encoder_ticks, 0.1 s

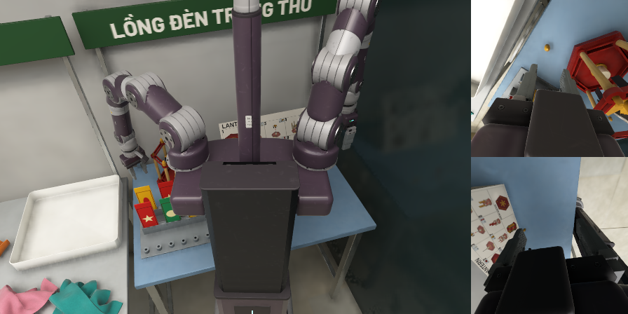R joints 32 15 13 141 1 11 35, 260 -310 379, 0 0 -100, -93 -38 0, 94. L joints 49 67 26 72 1 16 -6, 325 497 128, -1 -1 -100, 69 -72 0, 44. Torso joints 961. Base. Camera -637 -10 1140, 72 6 -69, 4 -100 -5
2408,2221,2194,3650,2058,2175,2449,94,2610,2810,2342,2866,2056,2229,1978,44,961,0,0,2048

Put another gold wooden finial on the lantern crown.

2408,2222,2194,3650,2056,2174,2451,94,2616,2938,2319,2760,2040,2228,2028,44,961,0,0,2048
